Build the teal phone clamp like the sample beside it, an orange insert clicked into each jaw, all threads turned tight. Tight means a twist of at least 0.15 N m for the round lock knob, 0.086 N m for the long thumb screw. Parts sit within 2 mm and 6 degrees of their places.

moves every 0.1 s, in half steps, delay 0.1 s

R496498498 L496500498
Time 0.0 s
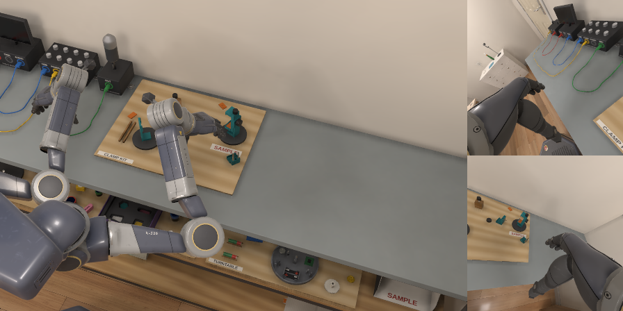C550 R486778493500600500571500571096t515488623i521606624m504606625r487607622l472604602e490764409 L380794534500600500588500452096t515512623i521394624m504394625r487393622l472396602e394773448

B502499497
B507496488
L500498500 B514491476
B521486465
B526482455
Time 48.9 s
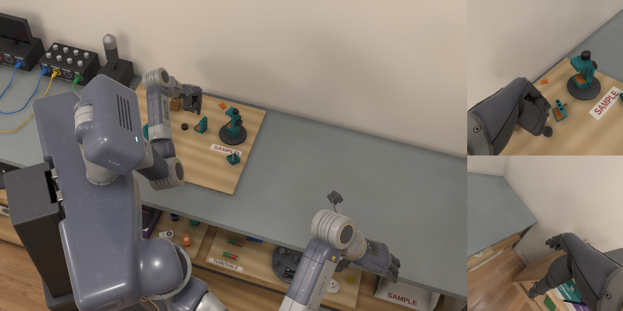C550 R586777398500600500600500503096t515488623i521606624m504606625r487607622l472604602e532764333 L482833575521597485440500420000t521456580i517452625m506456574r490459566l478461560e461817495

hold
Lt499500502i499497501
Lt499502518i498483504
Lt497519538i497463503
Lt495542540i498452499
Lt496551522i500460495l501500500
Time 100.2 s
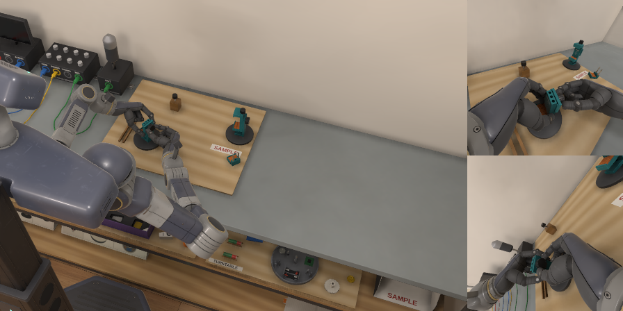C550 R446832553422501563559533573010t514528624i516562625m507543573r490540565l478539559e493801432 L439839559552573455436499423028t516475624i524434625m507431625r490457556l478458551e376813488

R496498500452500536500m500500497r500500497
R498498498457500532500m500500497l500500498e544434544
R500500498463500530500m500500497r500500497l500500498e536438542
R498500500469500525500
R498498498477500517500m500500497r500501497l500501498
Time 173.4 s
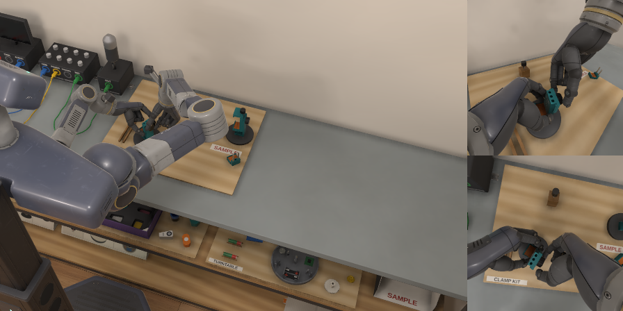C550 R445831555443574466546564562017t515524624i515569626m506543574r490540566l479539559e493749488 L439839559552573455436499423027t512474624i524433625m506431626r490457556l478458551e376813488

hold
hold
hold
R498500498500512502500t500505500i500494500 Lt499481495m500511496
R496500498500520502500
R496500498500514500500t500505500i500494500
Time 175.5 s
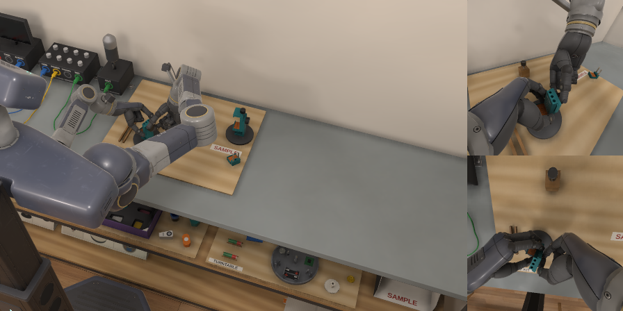C550 R445832555424548456533587537008t514530624i517562625m507544564r491541557l479540552e487760493 L439839559552573455436499423027t515475624i524434625m507432625r490457556l478458551e376813488

Rt505524491i502478491l500501500
Rt502508498i501492498r501500500l501500500
Rt500499500i501500500m500500501l500499500
Rt500498500i502502500l500499500
Rt500497500i501502500
Rt500496500i501503500
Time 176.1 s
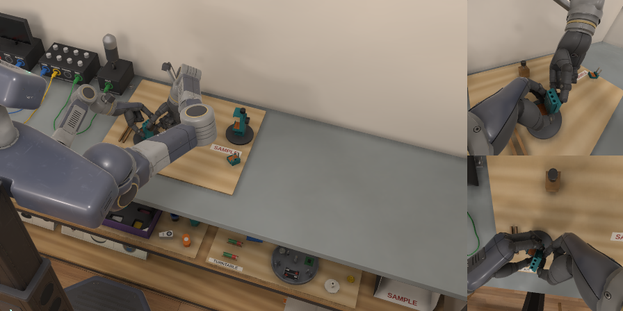C550 R445832555424548456533587537012t514528624i517565626m507545564r491542557l478541551e486760493 L439839559552573455436499423027t515475624i524434625m507432625r490457556l478458551e376813488

Rt500495500i499505500m500499505r499500503l501499503
Rt501497500i498506500m500499507r499499504l500499503
Rt501499500m500499507r499499507l500499506
Rt501501500i499500500m500500505r500499505
R498500498502500496500r500500504l501500504 Lt500479494
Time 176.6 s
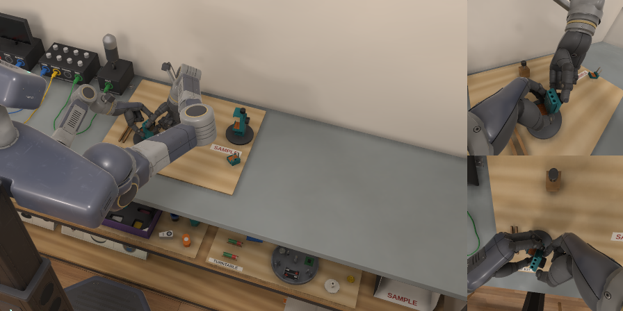C550 R444832555424548455533587537019t515523624i515571626m507543571r490540563l478539556e486760493 L439839559552573455436499423027t515475624i524434625m507432625r490457556l478458551e376813488

R498498496515500485500m500500502r500500502
R498492496529500473500r500500502e533454475
R496490494542502460500l500500501e533428471 Le498500502
R494490492550502454500e521416477
R490492490552500454500e500410490
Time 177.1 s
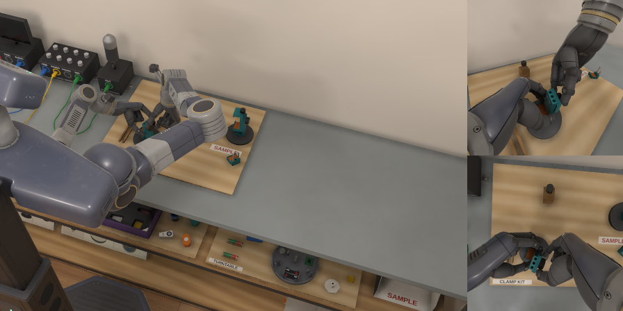C550 R445832555436570468549569553017t515524624i515570626m507543574r490540566l479539559e492750488 L439839559552573455436499423027t515475624i524434625m507432625r490457556l478458551e376813488

R488494491550498456500
R487496489546500460500
R489496488542500460500
R490498492542500462500e475510527
R490498496542500464500e493550522
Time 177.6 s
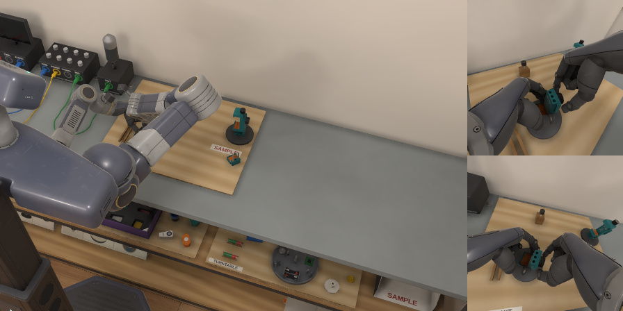C550 R444831554476597510567509574017t515524624i515570626m507543574r490540566l479539560e487731490 L439839559552573455436499423027t515475624i524434625m507432625r490457556l478458551e376813488

R492498496535500472500e499564516
R496496498519502485500e500544508
hold
hold
Lt501479494
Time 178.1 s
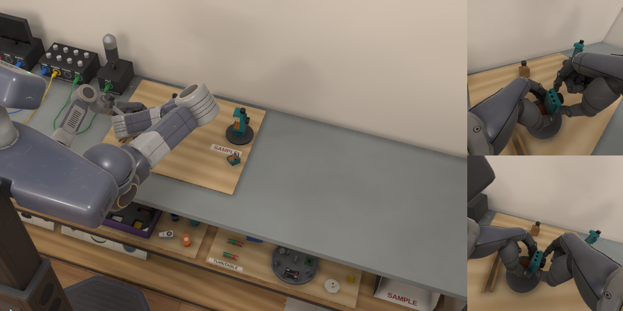C550 R444831554492595530567483573017t515524624i515570626m507543574r490540566l479539560e486741493 L439839559552573455436499423027t515475624i524434625m507432625r490457556l478458551e376813488

R498500500
R498500500500498500500t500505500i500494500
R500498498500492500500
R502498498500488500500t500505500i500494500e517504485
Rt500502500i500494500
Rt501508498i501490497r500500499l500500499
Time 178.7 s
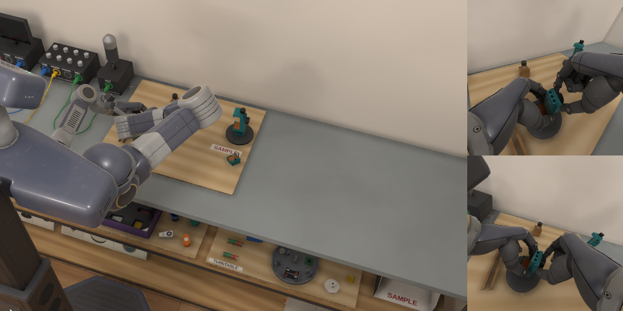C550 R444831554490595529562483576011t515528625i515565626m507543574r490540566l479539560e488741492 L439839559552573455436499423027t516475624i524434625m507432625r490457556l478458551e376813488

Rt502520493i503480492m500500497r500500497l500500497
R498500498498500502500t503530488i505471487l501500497
R500500500488500509500t503530488i506471487m500500497r500500497e515504485
R502498502477500517500t503530488i505470487m500500497r500500497l501501498
R504498504467500525500m500500497l501501498
R506498506461500530500m500500497r500500497l500500498e507468486
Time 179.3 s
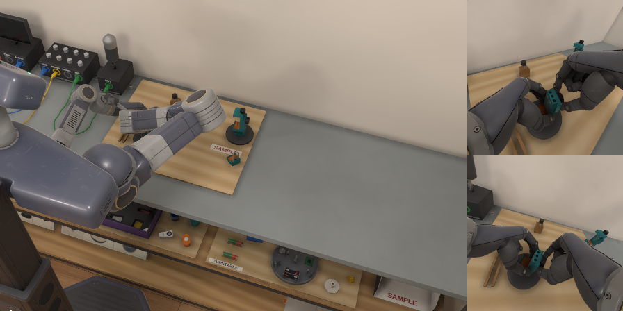C550 R444831554484597520563495577008t515530624i515563625m507543570r490540562l479540556e491741489 L439839559552573455436499423027t516475624i524434625m507432625r490457556l478458551e376814488

R506500506461500532500i505472487m500500497l500500498 Lm499509498
R506502506461500532500t504532487m500500497r500501497l500500498
R508498506459500534500
R506498506459500534500t505532487i504475489m500501497r500501498l500501498
R504500504459500532500
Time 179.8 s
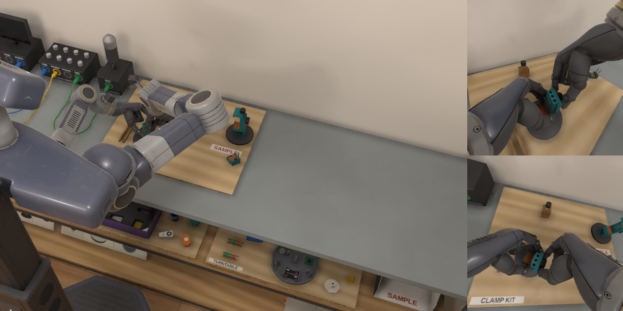C550 R444832555459590489559536572009t513528625i516560624m507543566r490541559l479540553e494741486 L439839559552572455436499423028t516476624i524434625m507432625r490457556l478458551e376813488

R502502502459500532500t505529489i503478491r499501498
R500504504459500534500t504525491i502482494m500501499l500501499e475558525
R500504502461498532500t504518494i502489497
R502502502467498527500t504521493i502487496r500502499
R500504500475500521500i502485495
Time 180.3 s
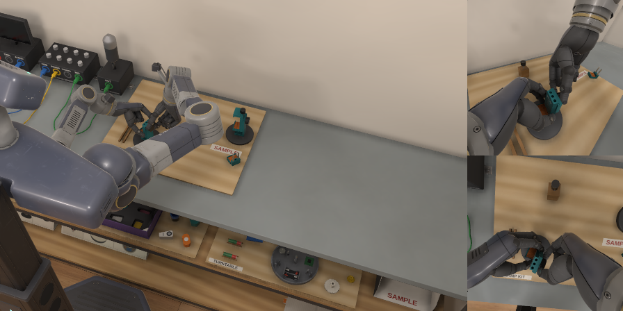C550 R445832555432560458540578548010t514528625i516561625m507545563r490542556l478542551e489756491 L439839558552573455436499423028t517476625i524435625m507433625r490457556l478458551e376814488

R496504496486500511500t503522492i502482493r500501500
Rt503524491i503479492
Rt503527489i504477490
Rt504530488i505474489 Lt499477494i498510497m499506498
Ri505474488
hold
R496502494t502520493i503482493
Rt500505499i500496499
Rt500499500i500501500
Rt500498500i500502500
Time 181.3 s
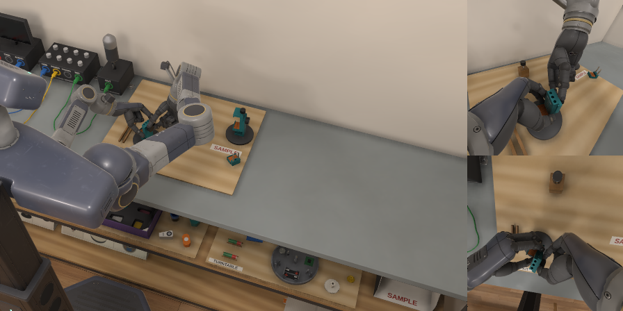C550 R445831556427548452531587539008t515531624i516561625m507545563r490543556l478542551e485761494 L439839558552573455436499424028t516477625i524435625m506433625r490457556l478458551e376814488

Rt500497500i500503500
Rt500495500i500504500m500500501r500499501l500500501
Ri500505500m500499505r500498503l500498504
Ri500505500m500498507r500497504l500499503
R500500500504500496500i500503500m499498508r500499506l501498505 Lt498478494m500507498
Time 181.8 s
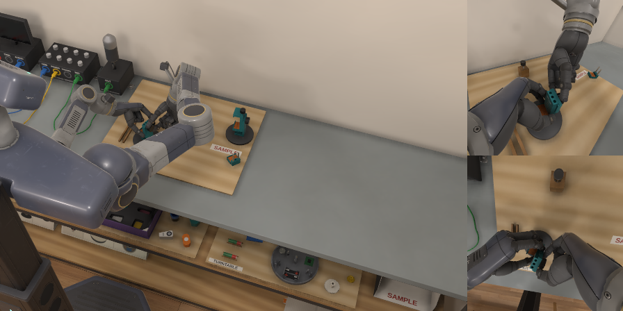C550 R444831555427548451531587539016t515525624i515567625m507545564r490542557l478541552e485761494 L439839558552573455436499424028t516477625i524435625m506433625r490457556l478458551e376814488

R498496498517500485500i499500500m499500506r500499504l501500503e523472483
R498494496529500475500i500499500l500500503
R496492494535500470500r500500502l500500502
R494494494533500475500t500501500m500500502r500500502
R496496496517500487500r500500502
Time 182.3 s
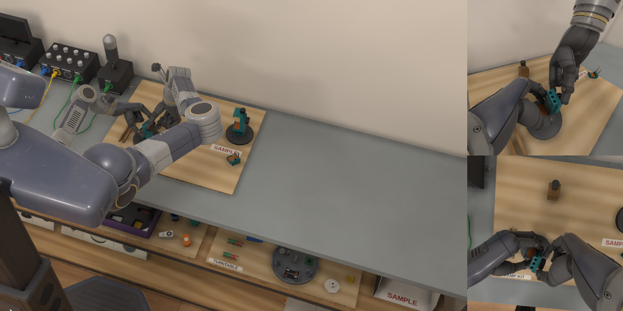C550 R445831555436567462544572554018t515524624i515570625m506543573r490540563l478540558e491753489 L439839558552573455436499423028t516477625i524435625m507433625r490457556l478458551e376813488

R498498500504500496500r500500502l501500501
hold
hold
R498498496502496500500t500505500i499496500l500499501
R498498494502494500500e500496500
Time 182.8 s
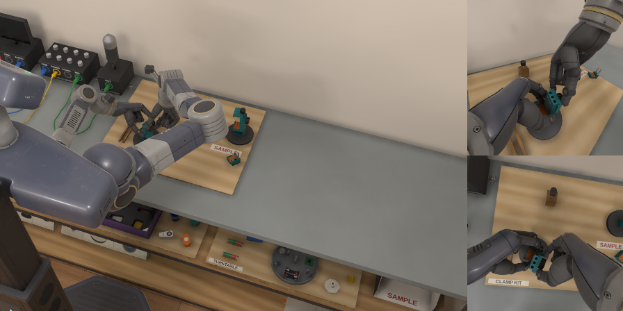C550 R445831555441574468548564559017t515524624i515570625m506543574r490540566l479540559e493750487 L439839558552573455436499423028t516477625i524435625m507433625r490457556l478458551e376813488

Rt500504500i500496500e498496502
Rt500501500i500496500
Rt500499500i501496500
R498500498498500500500t500501500i500499500
R498502500490500506500t501512497i502489497m500500498r500500499l500501498
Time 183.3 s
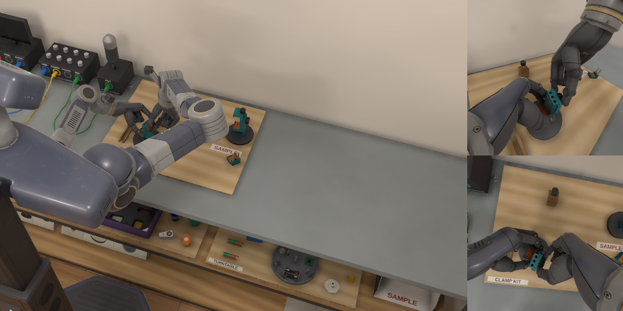C550 R445831554442574467547564561011t515528624i515565626m506543574r490540566l478539560e493749487 L439839558552573455436499423028t516477625i524435625m507433625r490457556l478458551e376813488

R498502502483500513500t502524492i503478492m500500497r500500497l501500497
R500504502477500517500t503530488i505471488m500500497l501500497
R500504502473500521500i505472488m500500497r500500497l501501497
R500504502473498521500t503530488i505472488m500500497r500500497l501501497
R498502500479498517500t504531487m500500497r500500497
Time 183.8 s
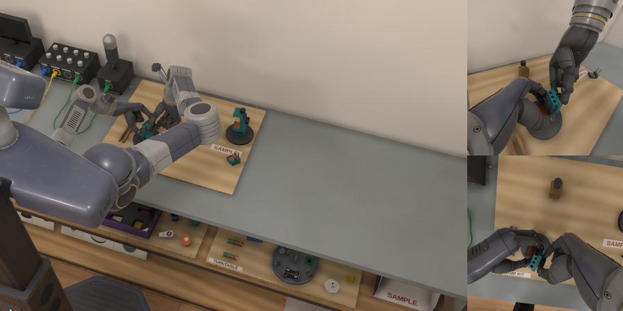C550 R445832555433559455538579549008t515530624i515563625m506543571r490540563l479539556e489757491 L439839558552573455436499423028t516477625i524435625m507433625r490457556l478458551e376813488

R498500498488500509500m500500497r500500497l500500498
hold
Rm500500497r500501497l500500498
hold
R496500496498500500500t504531487i503473488m500500497l500501498
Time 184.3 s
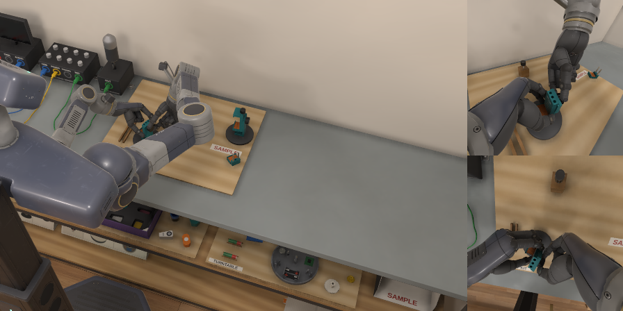C550 R445831555429549450531586541008t515530624i517563625m506543566r490540559l479540553e485760494 L439839558552573455436499423028t516477625i524435625m507433625r490457556l478458551e376813488

hold
Rm500501498r499501499
Rt504524491i503479492m500501499r500501499 Lt498483496i499508498m500505499
Rt501508498i501493498m500500501r501500500 Lt499494499i500503499m500502499
Rt500499500i500501500r500499501 Lt500501500i500499500m500499500
Rt500498500i500502500 Lt500502500i500498500m500498500
Rt500497500i500502500 Lt499503500i500497500m500497500
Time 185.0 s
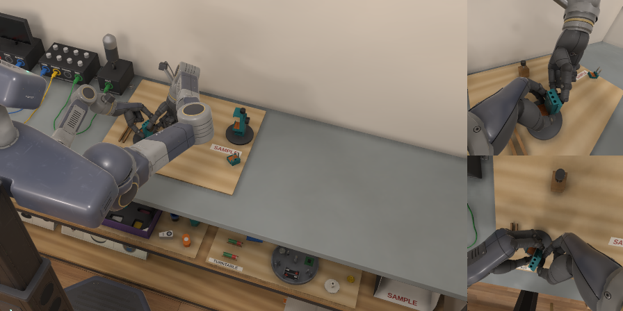C550 R445831555429549449531586540010t515529624i517564625m506544564r491541557l478541551e484761495 L439840559552573455436499423030t516478625i524434625m507432625r490457556l478458551e376813488

Rt500496500i500503500 Lt499503500i500496500m500496500
Rt500487500i499513500m500499504r500500502l501498502 Lt498508499i500489500m500490500r500502503l500501504
Ri499514500m500500506r500500506l500498505 Lt498508499r500501503l500501503
Ri499508500m500500506 Lt499504499r500502507l501502506
Rm500500506r500500503 Lt500499500i499497500r500500504l501500503
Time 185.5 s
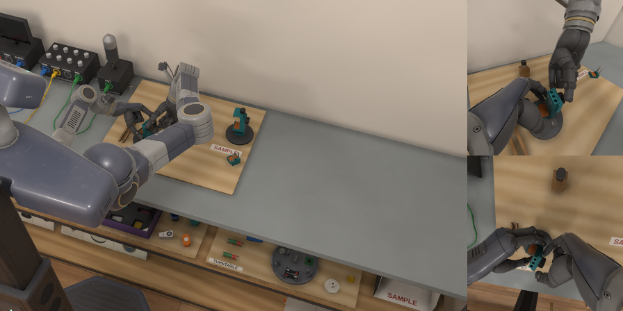C550 R445832555429549449531586540028t515517625i516577625m506543568r490540560l479539554e485761494 L439840559552573455436499423048t515486624i524424625m507423625r490458558l478459554e376813488

Rm500500504r500500502l501500502 Lr500500504l500500503
Rr500500502 Lm499500500r500500502l500500502
Rr500500502l501500502 Lr500500502
Rr500500502l500500502e498512498
Re498528496 Lr500501501l501500501
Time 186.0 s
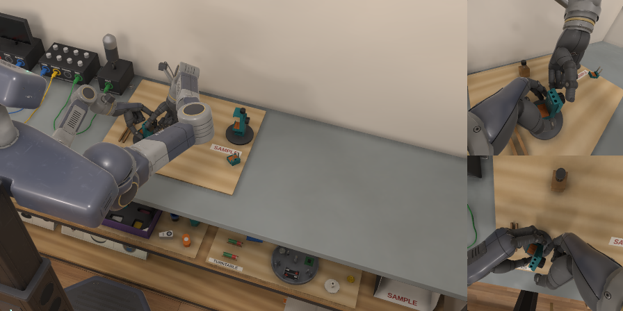C550 R445832555429549449531586540032t515514624i516579625m506543574r490540564l479539557e485760494 L439840559552573455436499423050t515486624i523421625m506421625r490459564l478460558e376813488

Rl500500501e496536496 Lr500501501
Re494536496
Re492536496 Lr500500501
Rm500500501e490536496
Re488536499
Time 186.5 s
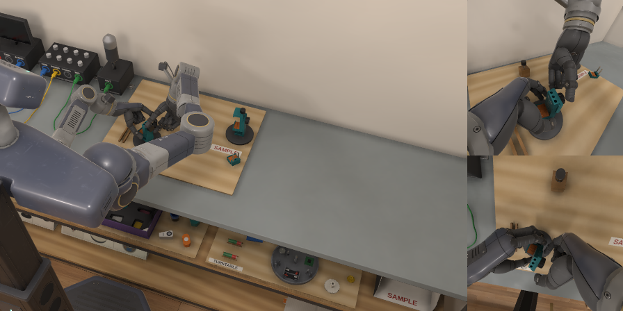C550 R445832555429549449531586540032t515514624i516579625m506543574r490540566l479539559e484769492 L439840559552573455436499423050t515486624i523421625m506421625r490460566l479460559e376813488

R500496500
R508490506
R523478513502498500500 L494494502
R533464519504496498500 L488486507
R538444510510488492500 L479474513502498500500
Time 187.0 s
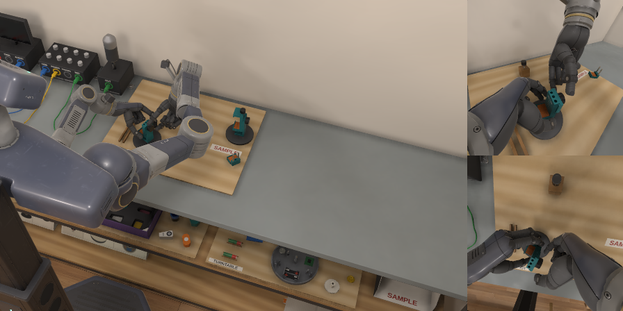C550 R448829556429549449531586540032t515514624i516579625m506543575r490540566l479539559e483772493 L438840559552573455436499423050t515486624i523421625m506421625r490460566l479460559e376813488

R540422494515478485500 L465462518502496500500
R539408482521470483500 L443456515506488500500e496502496
R537404476523468483500 L416460504514474501500e474522463
R539408474523468481500 L400466494520464503500e451538442
R539418474525466479500 L396466493520460501500e439540439
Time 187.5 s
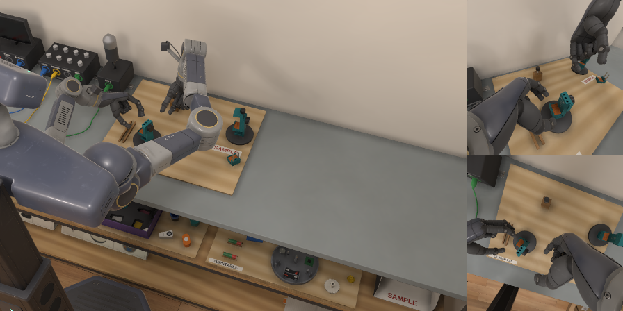C550 R460809555448566445530574560032t515514624i516579625m506543575r490540566l479539559e491760489 L426830563556576466445503417050t515486624i523421625m506421625r490460566l479460559e373815486

R543436474527464477500 L398466494520460501500
R545456474527462477500 L398468496520462503500
R545474474525462479500 L412472496516466501500
R545484472525462479500 L432478495512474501500
R547494470527462477500 L458486498508484502500
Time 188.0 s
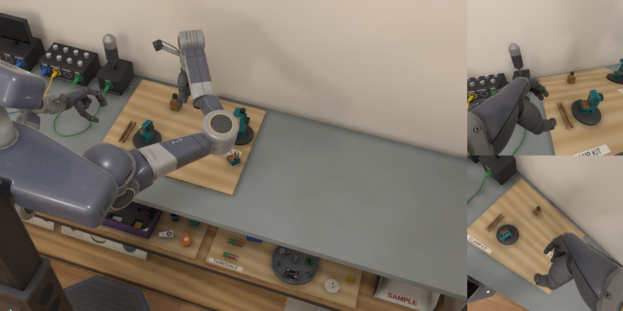C550 R474794548483586453518550585032t515514624i516579625m506543575r490540566l479539559e501751477 L398822564560580503478520404050t515486624i523421625m506421625r490460566l479460559e351825470

R547504470527462477500 L484494499504494500500
R547516472527464479500 L498498498
R549526470527464479500
R547542470527464479500 L500500498500500500500
R545560470525464479500
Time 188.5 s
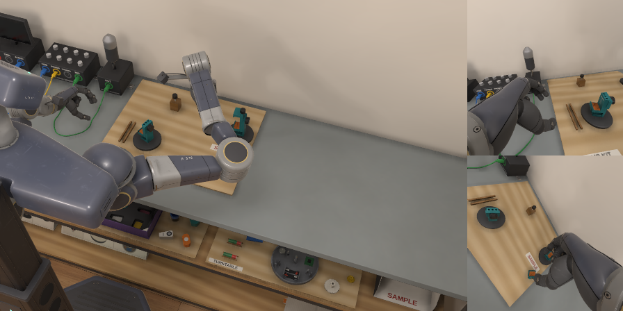C550 R487796542514596474496527596032t515514624i516579625m506543575r490540566l479539559e510756456 L393820564559580510485524404050t515486624i523421625m506421625r490460566l479460559e344826468

R539576472523468481500
R533588477521472483500
R529594479519474483500e481566429
R529596479517476485500e477558433
R529594479517476485500e471556439
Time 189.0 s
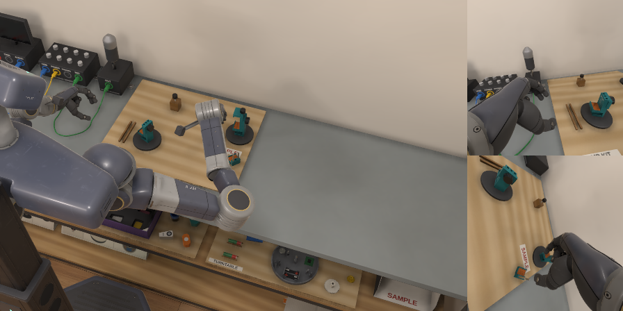C550 R501819536537593506467507594032t515514624i516579625m506543575r490540566l479539559e508775433 L393820564559580510485523404050t515486624i523421625m506421625r490460566l479460559e344825468

R531594481517476485500e472548447
R527576487514482489500
R518548497
R508522504502498498500
R502506502
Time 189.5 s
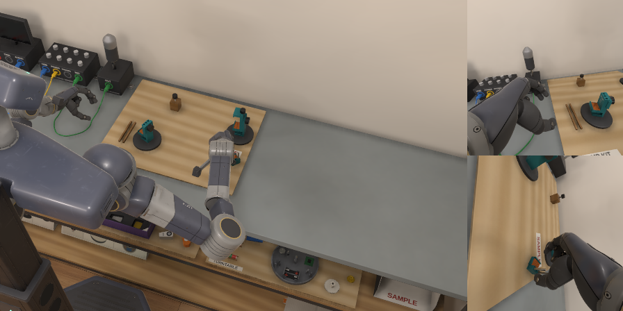C550 R509841533543587524451500587032t515514624i516579625m506543575r490540566l479539559e502786422 L393820564559580510485524404050t515486624i523421625m506421625r490460566l479460559e345826468

hold
hold
hold
hold
R506512504
R514528507500502500500
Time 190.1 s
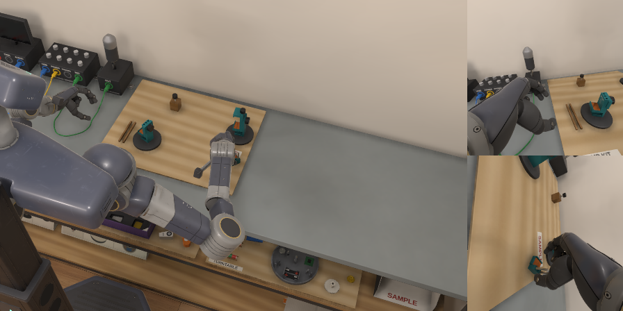C550 R509842533544587525451500587032t515514624i516579625m506543575r490540566l479539559e502786422 L393820564559580510485524404050t515486624i523421625m506421625r490460566l479460559e344826468

R514530509
R510524508
R504512502
R500502498
hold
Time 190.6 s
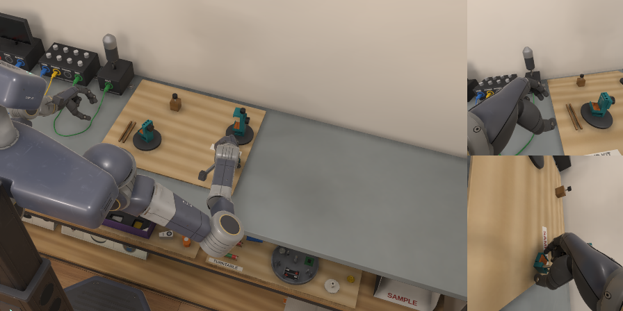C550 R513849535544587524452500588032t515514624i516579625m506543575r490540566l479539559e502788425 L393820564559580510485523404050t515486624i523421625m506421625r490460566l479460559e344826468

hold
hold
Rt500505500i499495500
hold
Rt500505500i500495500
Rt500504500i500495500
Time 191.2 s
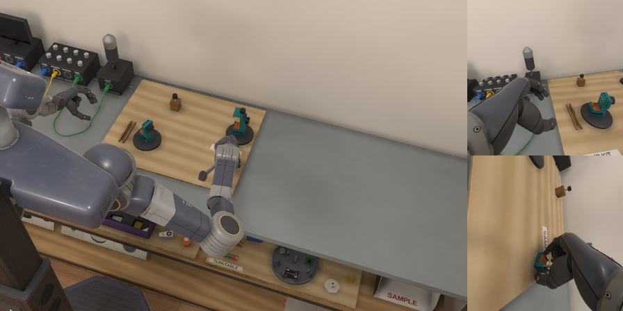C550 R513849535544587524452500588028t515517624i515576625m506543575r490540566l479539559e502788425 L393820564559580510485523404050t515486624i523421625m506421625r490460566l479460559e344826468

Rt500504500i500495500
Rt500504500i500495500
Rt500504500i500495500
Rt500502500i500498500
Rt501509498i501492498m500500498r500500498l500501499
Rt501515496i502485496m500500497r500500497l501500497
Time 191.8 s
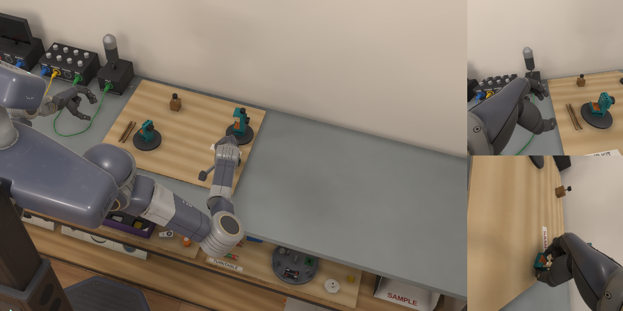C550 R513849535544587524452500588019t515522625i515570626m506543575r490540566l479539559e502788425 L393820564559580510485524404050t515486624i523421625m506421625r490460566l479460559e344826468

Rt501517495i502484495m500500497l501500497
Rt501518496i502482495m500500497r500500497l501500497
Rt501517496m500500497r500500497
Rm500500497r500500497l500500498
Rm500500497r500500497l500500498
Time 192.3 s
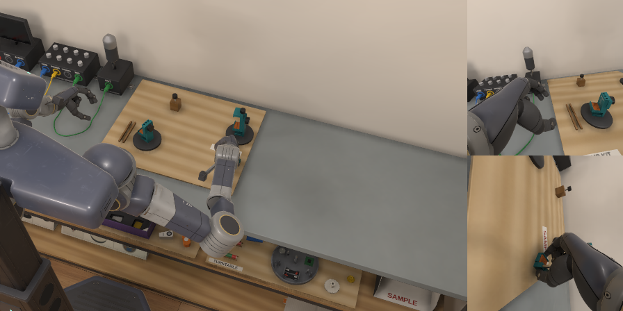C550 R513849535544587524452500588017t515524624i515568625m506543569r490540561l479539555e502788425 L393820564559580510485523404050t515486624i523421625m506421625r490460566l479460559e344826468

R498490500 L496494496504504498500t500505500i500496500m500495500
R498478500m500500497r500501497l500501498 L494482496512510493500
R494460500498500502500 L490470494522516489500
R486442501496500506500m500500497 L488458493529524487500
R466438507491502514500m500501498r499501499l500501499e521462521 L488452493533528485500
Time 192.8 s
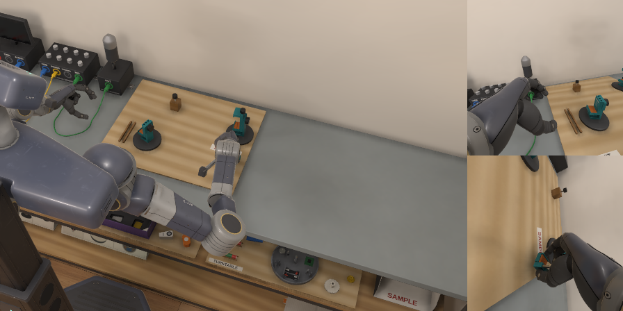C550 R512843535543587523452500588017t515524624i515568625m507543565r491541557l479540552e503786425 L392815563565575513478536409058t515490624i523417625m506416625r490460566l479460559e341826467

R439448519481504531500e524460547 L488450493535528482500
R419458528476504541500e519468565 L488450493535528480500
R413462528474504543500m500501499r500501499l500501499e511476572 L490448494535530480500
R413460526474504543500e505480572 L490448494535530482500
R415462526474504543500e499486572 L490448492535530482500
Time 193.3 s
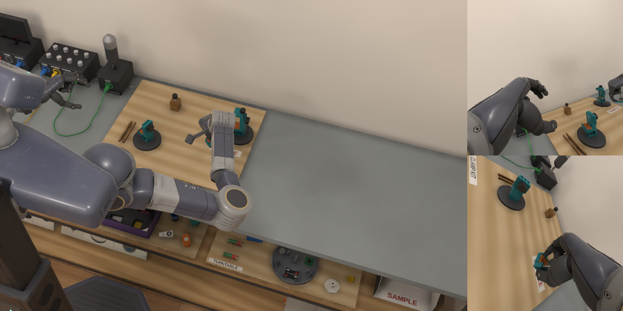C550 R492830541512599504454502589018t515524624i515568625m507545563r490542556l478542551e508777438 L390800562580557516465567435059t515490624i523417625m506416625r490460566l479460559e347825470

R415462526474504543500e495488570 L494454492535528484500
R413462526476504541500 L502462496531526485500
R413464526476504541500 L512478497522520489500
R415466526474506543500 L518496499
R415468524474506543500e475506563 L516506499
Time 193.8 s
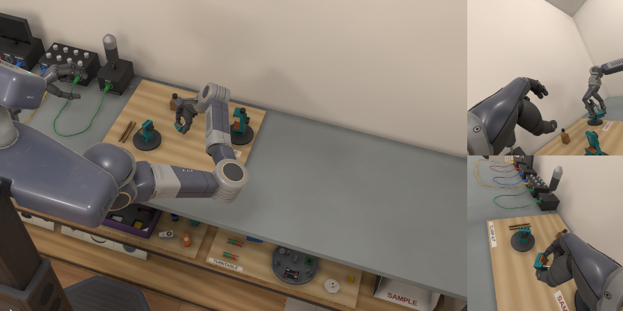C550 R467820548471594480456506590018t515524624i515568625m507545563r490542556l478542551e506775457 L392790561590543510463586464059t515490624i523417625m506416625r490460566l479460559e360822484

R413468524474504543500e473504559
R413466524476504543500
R413468524476504543500
R413470524474506543500
R413470524474506543500e458520546
